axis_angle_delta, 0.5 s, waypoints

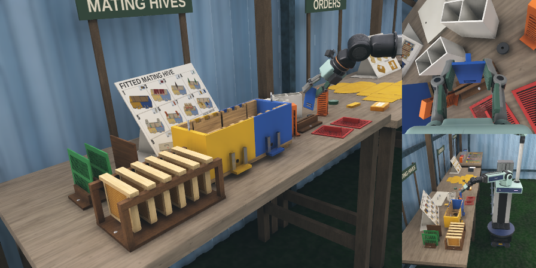R 293 -586 128, 5 -72 -69, -80 38 -46, 45. Camera 1417 84 408, -61 -73 -31, -74 66 -10

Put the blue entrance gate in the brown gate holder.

position: 5.0 0.7 -0.7; rotation: -0.40 0.78 0.49 36.0; gripper: 3.5
